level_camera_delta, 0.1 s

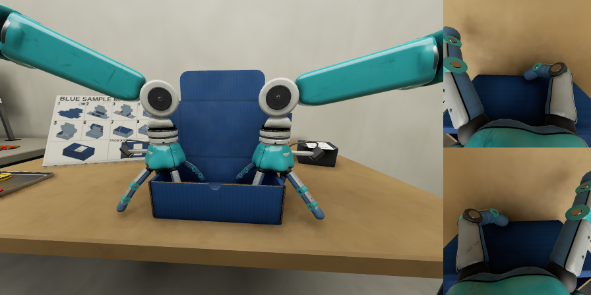R 108 193 299, 0 100 -1, -78 -1 -62, 33, tips 0 -27 110, 99 0 105, 0 19 109, -97 0 108. L -124 195 312, 0 100 0, -67 0 74, 31, tips 0 23 111, 94 0 109, 0 -21 110, -93 0 110. Base. Head 0 14. Camera 206, 0 25 97, 100 0 0

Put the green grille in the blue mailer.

R500501500500500500513t500496501i498500502m500509501r500500500 L500501500500500500515t500506500i502500500m500491501r498500499 B500500500
